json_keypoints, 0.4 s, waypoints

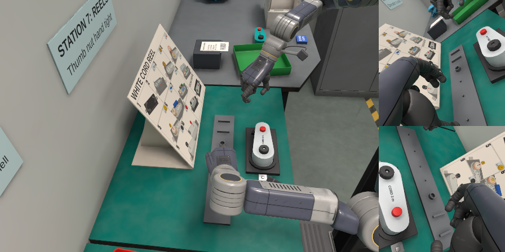R 361 -127 146, 0 0 -100, 74 67 0, 31, tips 15 15 108, 16 79 109, 6 43 74, -10 40 66, -21 39 60. L 452 165 122, 4 -34 -94, -9 94 -34, 65, tips 15 -7 125, 24 -87 126, 7 -86 125, -10 -40 66, -21 -39 60. Base. Camera 459 691 794, 12 -72 -69, -99 -11 -6
{"right": {"points": [361.4, -127.4, 266.5, 341.8, -144.2, 146.5, 379.8, -109.8, 146.4], "thumb": [15.4, 15.0, 108.4], "index": [15.6, 79.1, 109.0], "middle": [6.3, 43.4, 74.3], "ring": [-9.8, 40.0, 66.2], "little": [-21.4, 39.3, 59.5]}, "left": {"points": [447.1, 205.6, 234.9, 447.7, 204.9, 107.6, 455.3, 125.5, 136.3], "thumb": [15.3, -6.6, 124.5], "index": [23.8, -86.6, 125.5], "middle": [6.9, -86.1, 125.4], "ring": [-10.0, -39.8, 65.7], "little": [-21.3, -38.7, 60.0]}, "base": [0.0, 0.0, 0.000]}

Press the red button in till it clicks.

{"right": {"points": [376.3, -157.3, 276.9, 357.9, -175.2, 156.9, 394.7, -139.5, 156.8], "thumb": [15.3, 14.7, 108.4], "index": [15.5, 79.3, 109.0], "middle": [6.5, 43.2, 73.9], "little": [-20.7, 39.2, 59.0]}, "left": {"points": [447.3, 205.8, 234.6, 447.9, 205.0, 107.3, 455.5, 125.5, 136.1], "thumb": [15.4, -6.9, 124.5], "index": [23.8, -86.2, 125.5], "middle": [6.9, -86.3, 125.4], "ring": [-10.1, -39.9, 65.1], "little": [-21.0, -38.6, 59.9]}, "base": [0.0, 0.1, 0.000]}
